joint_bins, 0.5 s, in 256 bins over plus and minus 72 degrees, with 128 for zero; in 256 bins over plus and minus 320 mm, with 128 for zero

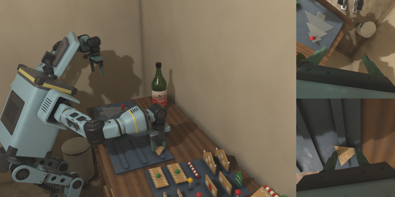R joints 84 93 -44 77 -90 97 -91, 381 -696 36, 0 -1 -100, 97 -25 0, 53. L joints 157 13 -90 82 -58 101 -107, 467 20 245, 0 0 -100, 0 100 0, 110. Torso joints 319. Base. Camera -364 -1526 855, 57 69 -43, 76 -65 -3

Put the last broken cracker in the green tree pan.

130 131 133 143 131 136 142 120 128 128 128 128 128 128 128 255 128 128 128 128
